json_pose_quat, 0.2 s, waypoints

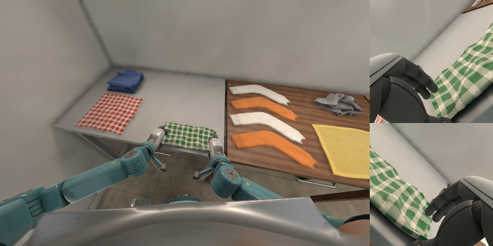R 361 -139 855, 37 -6 -93, 92 -14 37, 42, tips 15 18 125, 21 75 125, 4 76 125. L 420 87 854, 36 -11 -93, -89 27 -37, 42, tips 15 -18 124, 21 -75 125, 4 -75 125. Base. Head -3 54. Camera 127 -4 1395, 58 -3 -81, -5 -100 0
{"right": {"position": [0.361, -0.139, 0.855], "rotation": [0.145, 0.746, 0.639, 0.121], "gripper": 0.042, "thumb": [0.015, 0.018, 0.125], "index": [0.021, 0.075, 0.125], "middle": [0.004, 0.076, 0.125]}, "left": {"position": [0.420, 0.087, 0.854], "rotation": [0.114, -0.586, 0.788, -0.153], "gripper": 0.042, "thumb": [0.015, -0.018, 0.124], "index": [0.021, -0.075, 0.125], "middle": [0.004, -0.075, 0.125]}, "base": [0.000, 0.000, 0.000], "head": [-0.051, 0.949]}

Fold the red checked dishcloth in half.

{"right": {"position": [0.355, -0.137, 0.865], "thumb": [0.015, 0.018, 0.124], "middle": [0.004, 0.075, 0.125]}, "left": {"position": [0.414, 0.088, 0.864], "index": [0.021, -0.075, 0.126], "middle": [0.004, -0.076, 0.125]}}
